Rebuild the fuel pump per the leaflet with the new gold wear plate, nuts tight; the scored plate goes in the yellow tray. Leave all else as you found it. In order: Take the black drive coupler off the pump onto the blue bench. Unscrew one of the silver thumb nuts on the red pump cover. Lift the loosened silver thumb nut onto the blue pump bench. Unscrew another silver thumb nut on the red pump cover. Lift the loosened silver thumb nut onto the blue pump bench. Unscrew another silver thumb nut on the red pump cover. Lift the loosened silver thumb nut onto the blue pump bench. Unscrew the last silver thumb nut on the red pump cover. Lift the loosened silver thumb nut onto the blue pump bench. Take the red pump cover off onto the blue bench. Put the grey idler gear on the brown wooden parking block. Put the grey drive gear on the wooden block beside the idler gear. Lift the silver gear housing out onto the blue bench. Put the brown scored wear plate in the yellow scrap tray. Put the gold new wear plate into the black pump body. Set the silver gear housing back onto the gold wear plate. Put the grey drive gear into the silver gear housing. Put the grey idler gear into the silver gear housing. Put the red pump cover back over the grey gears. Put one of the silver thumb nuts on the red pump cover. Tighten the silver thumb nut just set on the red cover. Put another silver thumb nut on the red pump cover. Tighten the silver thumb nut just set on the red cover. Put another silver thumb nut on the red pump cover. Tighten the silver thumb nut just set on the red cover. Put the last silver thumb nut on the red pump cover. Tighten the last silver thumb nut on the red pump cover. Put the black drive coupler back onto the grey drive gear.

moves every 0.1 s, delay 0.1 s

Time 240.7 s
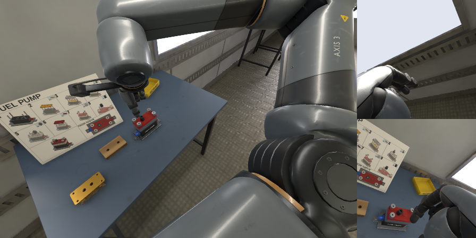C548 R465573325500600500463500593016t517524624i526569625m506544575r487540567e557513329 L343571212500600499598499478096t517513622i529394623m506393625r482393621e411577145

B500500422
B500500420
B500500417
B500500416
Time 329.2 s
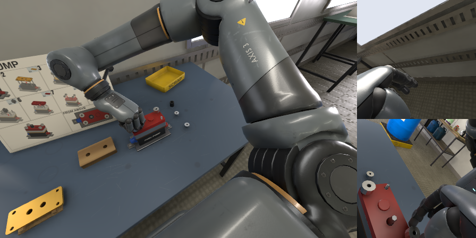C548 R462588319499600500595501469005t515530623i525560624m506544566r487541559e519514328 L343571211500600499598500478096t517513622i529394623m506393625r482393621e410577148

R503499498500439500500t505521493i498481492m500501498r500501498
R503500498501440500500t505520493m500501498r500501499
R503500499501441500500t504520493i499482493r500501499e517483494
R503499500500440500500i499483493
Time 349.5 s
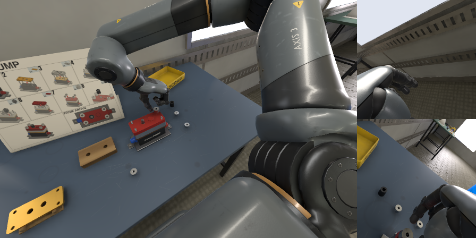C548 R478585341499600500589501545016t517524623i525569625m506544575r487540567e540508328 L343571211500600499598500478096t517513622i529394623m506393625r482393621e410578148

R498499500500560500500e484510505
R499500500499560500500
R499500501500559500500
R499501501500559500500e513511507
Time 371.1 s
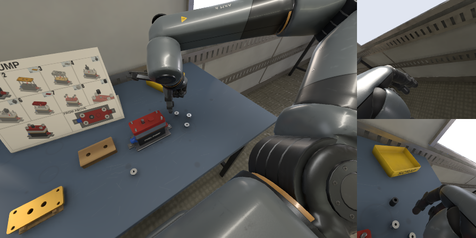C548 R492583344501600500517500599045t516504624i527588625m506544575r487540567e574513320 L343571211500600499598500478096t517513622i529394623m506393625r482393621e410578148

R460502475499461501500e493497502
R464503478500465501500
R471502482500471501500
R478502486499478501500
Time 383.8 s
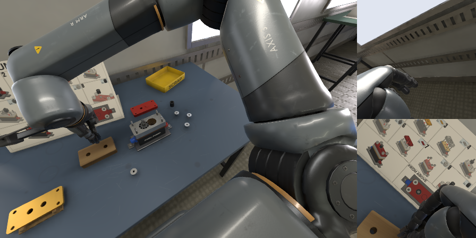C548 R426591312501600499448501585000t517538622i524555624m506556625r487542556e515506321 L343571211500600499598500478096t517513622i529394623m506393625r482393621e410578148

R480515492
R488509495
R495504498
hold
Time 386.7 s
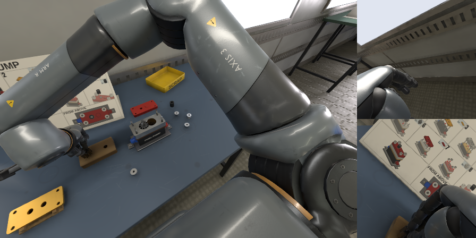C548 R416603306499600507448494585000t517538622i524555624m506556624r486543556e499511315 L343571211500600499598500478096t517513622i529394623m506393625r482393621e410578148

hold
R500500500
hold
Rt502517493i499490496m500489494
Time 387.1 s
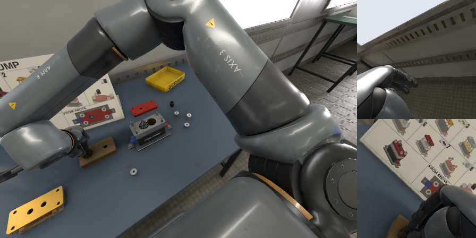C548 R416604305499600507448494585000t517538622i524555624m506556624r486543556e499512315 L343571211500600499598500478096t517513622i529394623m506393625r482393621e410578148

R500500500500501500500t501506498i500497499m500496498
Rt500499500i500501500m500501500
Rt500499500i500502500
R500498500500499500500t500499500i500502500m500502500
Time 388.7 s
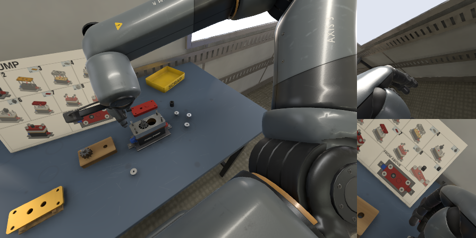C548 R456583323499600501446498584017t516530624i525564625m506564625r487541566e547503324 L343571211500600499598499478096t517513622i529394623m506393625r482393621e409578148

R527503513499500499500e532507495
R517502507
R508501503
R502500501499500499500
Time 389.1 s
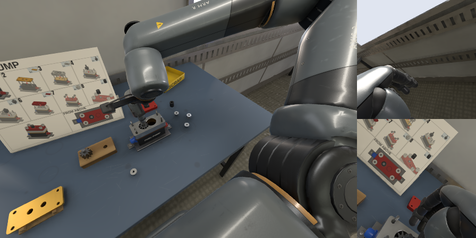C548 R466584327499600500446500584017t516530624i525564625m506564625r487541566e563507322 L343571211500600499598500478096t517513622i529394623m506393625r482393621e410578148

hold
hold
R500500500
hold
R500500501
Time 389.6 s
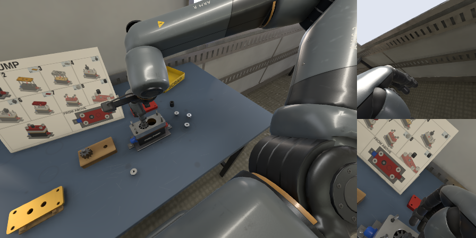C548 R466584327500600499446501584017t516530624i525564625m506564625r487541566e564508322 L343571211500600499598500478096t517513622i529394623m506393625r482393621e410578148

hold
hold
hold
R501502500501500500500
R500506500
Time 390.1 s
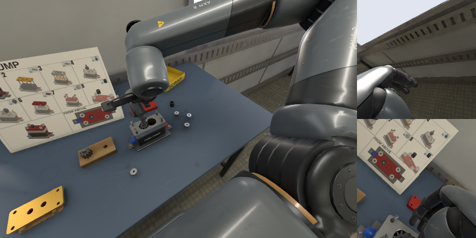C548 R466584328500600499446501584017t516530624i525564625m506564625r487541566e564508322 L343571211500600499598500478096t517513622i529394623m506393625r482393621e410578148

R500511500
R500515500
R500517500
R500516500t500504500i500497500m500497500
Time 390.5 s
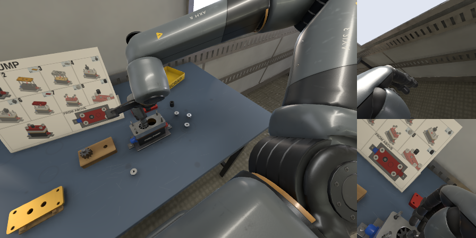C548 R466589328500600500446500584017t516530624i525564625m506564625r487541566e562508324 L343571211500600499598500478096t517513622i529394623m506393625r482393621e410578148

R501511500t500506500i500495500m500494500
R501506500
Rt500506500i500495500m500494500
Rt500502500i500495500m500494500
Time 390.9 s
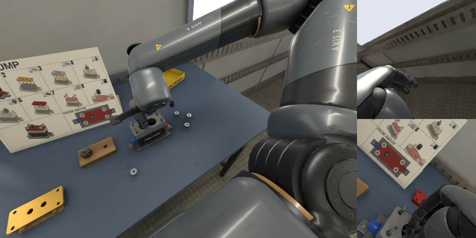C548 R466593328500600500446500584008t516535624i525559625m506558625r487541566e560509325 L343571211500600499598500478096t517513622i529394623m506393625r482393621e410578148

Rt501500500i500497500m500494500
Rt501506498i500497499m500498499
Rt502518494i499493497m500494496r500500498
R500500499t503528489i499488495m500491494r500500497
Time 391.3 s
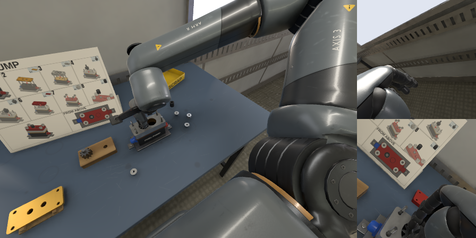C548 R466593328500600500446500584004t517535624i524557625m506555625r487541566e560509325 L343571211500600499598500478096t517513622i529394623m506393625r482393621e410578148

Rt503522492i499490496m500492496
Ri499488495r500500497
Rr500500497
R500495500
R500489500r500500497
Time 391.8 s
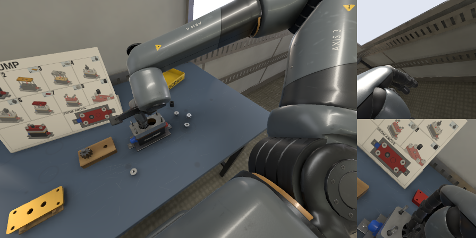C548 R466593328500600500446500584001t516539623i524558625m506553624r487541562e560509325 L343571211500600499598500478096t517513622i529394623m506393625r482393621e410578148

R500485500
R500483500
R500477500t503522491i499487495m500492496r500501497
R500471500t503525489i499485494m500491495
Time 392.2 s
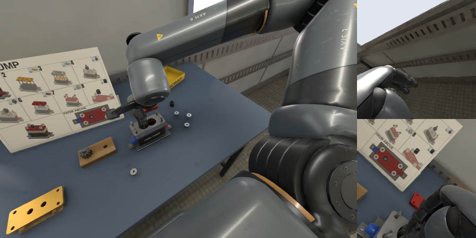C548 R466588328500600500446500584001t516539623i524558625m506553624r487541559e562509324 L343571211500600499598500478096t517513622i529394623m506393625r482393621e410578148

R499468500t504527487i499484493m500490494e508493491
R496469499r500501499e503492492
R488477495t504526488i499483493e492491497
R480487493i498481492m500495498e479489501
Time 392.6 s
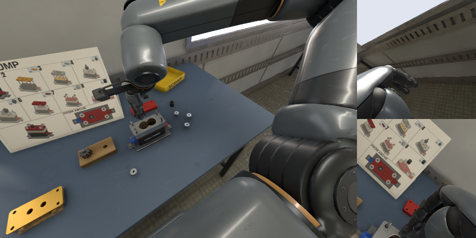C548 R465575328500600500446500584000t516541623i525559625m506550622r487542557e565506320 L343571211500600499598500478096t517513622i529394623m506393625r482393621e409578148

R469500489
R460511486500501500500i498480492m500497499
R458522485
R461529486
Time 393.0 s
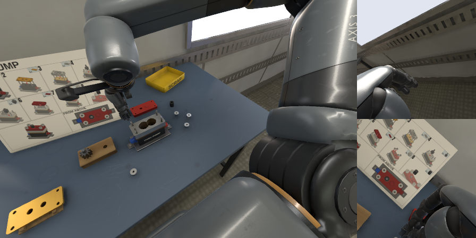C548 R453574323501600500446501584000t516541622i525559625m506549622r486542556e550501322 L343571211500600499598500478096t517513622i529394623m506393625r482393621e409578148

R465534487500501501500e448503501
R468536489e450506499
R473534490
R477529492i498479491m500498499
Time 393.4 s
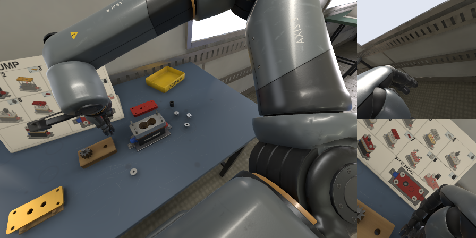C548 R437588317501600499447501585000t516541622i525560625m506549622r486542556e528503323 L343571211500600499598500478096t517513622i529394623m506393625r482393621e410578148

R484521495501501501500
R490513496
R496506498
R499501499500500500500
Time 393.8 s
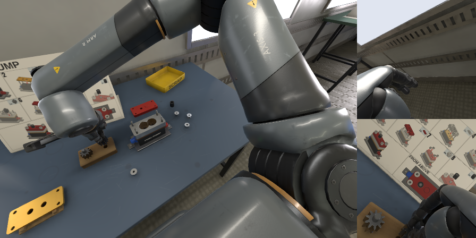C548 R430598314500600500448500586000t516541622i525559625m506549622r486542556e516507322 L343571211500600499598500478096t517513622i529394623m506393625r482393621e410578148

Rm500499500
hold
R501499501500500501500
R502499500500500503500
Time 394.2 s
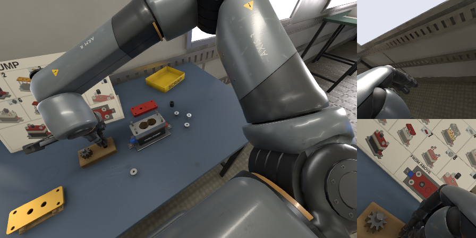C548 R429598314500600500448500586000t516542622i525560625m506549622r486542556e515507322 L343571211500600499598500478096t517513622i529394623m506393625r482393621e410578148

R503499500499500506500
R503500499499500507500
R503500499499500506500
R502501499500499504500i498478490m500499500
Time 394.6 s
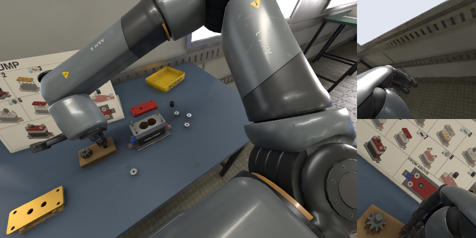C548 R430598314492600499448497586000t516542622i525560625m506549622r486542556e518507323 L343571211500600499598500478096t517513622i529394623m506393625r482393621e410578148

R501503500
R500503500500500500500
R500503500
R500503500
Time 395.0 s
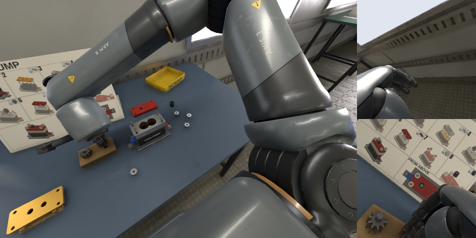C548 R430600314490599499448496585000t516541622i525559625m506549622r486542556e519507324 L343571211500600499598500478096t517513622i529394623m506393625r482393621e410578148

R500504500
R500505500
R500506500m500500501
R500506500
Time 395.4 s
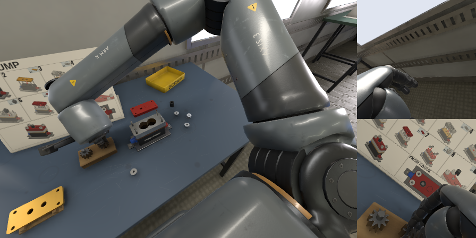C548 R430602314490599499448496585000t516541622i525559625m506549622r486542556e518508324 L343571211500600499598500478096t517513622i529394623m506393625r482393621e410578148

R501506500
hold
R500501499
R500500500
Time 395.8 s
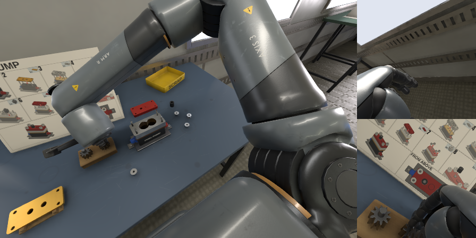C548 R430604314490599499448496585000t516541622i525559625m506549623r486542556e517509324 L343571211500600499598500478096t517513622i529394623m506393625r482393621e410578148

hold
Rt504518493i499482493
Rt501506498i499494498
Rt500499500i500501500m500501500
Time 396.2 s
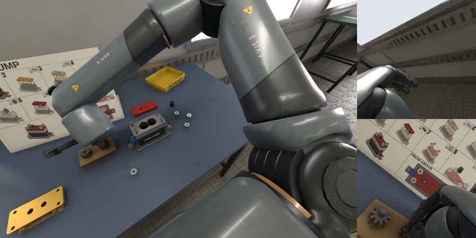C548 R430604314490599499448496585000t516541623i525559625m506549623r486542556e517509324 L343571211500600499598500478096t517513622i529394623m506393625r482393621e410578148

Rt500499500i500501500m500502500
R500499500t500499499i500501499m500503500
R500491500t500498499i500501499m500504500
R500482500t500494500i500504499m500510501r500499502
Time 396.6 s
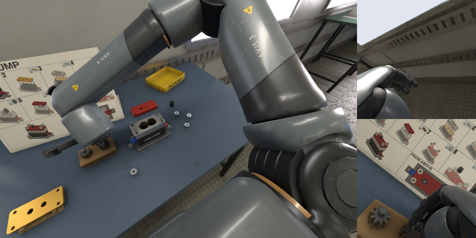C548 R430603314490599499448496585001t516539623i525563625m506550622r486542556e517509324 L343571211500600499598500478096t517513622i529394623m506393625r482393621e410578148

R500473499t500491501i501506500m500514502r500499505
R502468500t500494501i500502500m500509502r500499505
R509468504500500499500t500492501i500504500m500509501r500499505e522486496
R519473508t500489500i501508500m500511500r500499505
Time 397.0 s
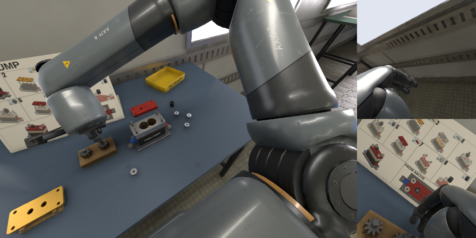C548 R431591314490599499448496585017t516531623i525566625m506563624r487541561e522505323 L343571211500600499598500478096t517513622i529394623m506393625r482393621e410578148

R533481514500499497500t501484500i501514500m500515500r500499505
R545489519500499496500t500482500i502517500m500518500
R553496522500499496500t500482500i502517500m500517500
R556501523500499496500i501510500m500512500e560508498
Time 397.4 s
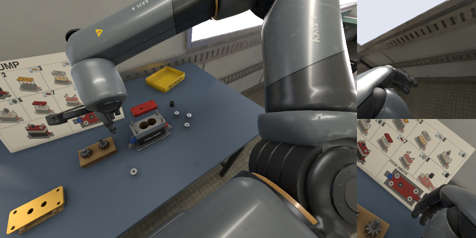C548 R446584321493600499447497585051t517514624i527582625m506580624r487540566e539502324 L343571211500600499598499478096t517513622i529394623m506393625r482393621e410578148

R550503520500499495500e553510494
R540503516e543511493
R528502512500500497500
R517501508
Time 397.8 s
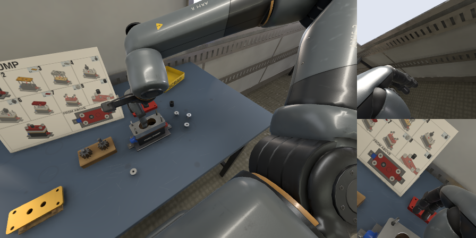C548 R466585329498600499446500584068t516505623i527589625m506589624r487540567e563507322 L343571211500600499598500478096t517513622i529394623m506393625r482393621e409578148

R508501504500500498500
hold
hold
hold
